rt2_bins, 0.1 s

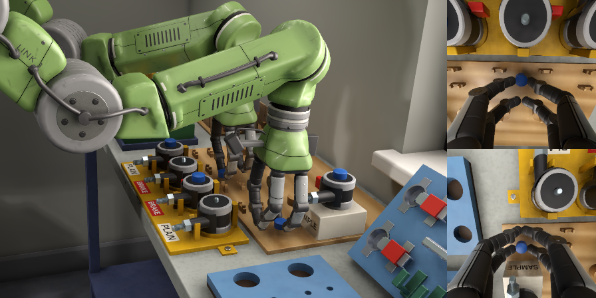R 432 -178 30, -7 0 -100, 1 100 0, 0, tips 18 -6 146, 18 7 146, -18 17 146, -18 -18 147. L 456 34 26, 7 0 -100, 1 100 0, 17, tips 18 16 147, 18 -17 147, -18 -8 144, -18 9 144. Base. Camera 60 -878 442, 35 86 -36, 93 -36 5

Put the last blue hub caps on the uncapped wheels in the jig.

0 123 130 140 128 128 128 255 128 128 128 128 128 128 128 128 128 128 128 128 123 129 138 128 128 128 250 128 129 128 128 127 128 128 127 128 128 129 128 128 128 128
